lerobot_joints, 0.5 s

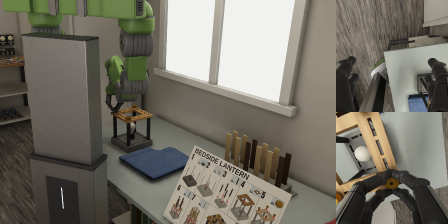R joints -36 10 39 59 127 139 32, 469 89 206, 0 0 -100, -65 76 0, 0, tips 19 -4 146, 18 3 146, -18 5 146, -18 -4 146. L joints 30 -4 84 37 107 163 -144, 470 422 340, 0 -1 -100, 75 -66 0, 126, tips 18 74 147, 18 -74 147, -18 -74 147, -18 74 147. Torso joints 838. Base. Camera -1096 -680 826, 90 27 -34, 29 -95 4
{"right_j1.pos": -36.4, "right_j2.pos": 10.3, "right_j3.pos": 38.8, "right_j4.pos": 59.4, "right_j5.pos": 126.7, "right_j6.pos": 139.1, "right_j7.pos": 32.4, "right_grip.pos": 0, "right_thumb_x.pos": 19.4, "right_thumb_y.pos": -4.0, "right_thumb_z.pos": 145.9, "right_index_x.pos": 18.4, "right_index_y.pos": 2.5, "right_index_z.pos": 145.7, "right_middle_x.pos": -18.4, "right_middle_y.pos": 4.6, "right_middle_z.pos": 146.3, "right_ring_x.pos": -18.4, "right_ring_y.pos": -4.4, "right_ring_z.pos": 145.7, "left_j1.pos": 30.2, "left_j2.pos": -3.7, "left_j3.pos": 84.0, "left_j4.pos": 37.3, "left_j5.pos": 107.3, "left_j6.pos": 162.7, "left_j7.pos": -144.3, "left_grip.pos": 100, "left_thumb_x.pos": 18.4, "left_thumb_y.pos": 74.0, "left_thumb_z.pos": 146.6, "left_index_x.pos": 18.4, "left_index_y.pos": -74.1, "left_index_z.pos": 146.5, "left_middle_x.pos": -18.4, "left_middle_y.pos": -74.1, "left_middle_z.pos": 146.5, "left_ring_x.pos": -18.4, "left_ring_y.pos": 74.1, "left_ring_z.pos": 146.5, "t1.pos": 838.3, "forward.pos": 0.0, "left.pos": 0.0, "turn_left.pos": 0.0}

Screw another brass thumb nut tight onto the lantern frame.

{"right_j1.pos": -36.5, "right_j2.pos": 14.7, "right_j3.pos": 28.8, "right_j4.pos": 67.3, "right_j5.pos": 123.0, "right_j6.pos": 143.6, "right_j7.pos": 88.9, "right_grip.pos": 0, "right_thumb_x.pos": 18.7, "right_thumb_y.pos": 4.4, "right_thumb_z.pos": 141.8, "right_index_x.pos": 18.4, "right_index_y.pos": -9.2, "right_index_z.pos": 139.7, "right_middle_x.pos": -18.4, "right_middle_y.pos": -8.5, "right_middle_z.pos": 139.8, "right_ring_x.pos": -18.4, "right_ring_y.pos": 7.1, "right_ring_z.pos": 140.1, "left_j1.pos": 30.2, "left_j2.pos": -3.7, "left_j3.pos": 84.0, "left_j4.pos": 37.3, "left_j5.pos": 107.3, "left_j6.pos": 162.7, "left_j7.pos": -144.3, "left_grip.pos": 100, "left_thumb_x.pos": 18.4, "left_thumb_y.pos": 74.0, "left_thumb_z.pos": 146.6, "left_index_x.pos": 18.4, "left_index_y.pos": -74.1, "left_index_z.pos": 146.5, "left_middle_x.pos": -18.4, "left_middle_y.pos": -74.1, "left_middle_z.pos": 146.5, "left_ring_x.pos": -18.4, "left_ring_y.pos": 74.1, "left_ring_z.pos": 146.5, "t1.pos": 838.4, "forward.pos": 0.1, "left.pos": 0.0, "turn_left.pos": 0.0}
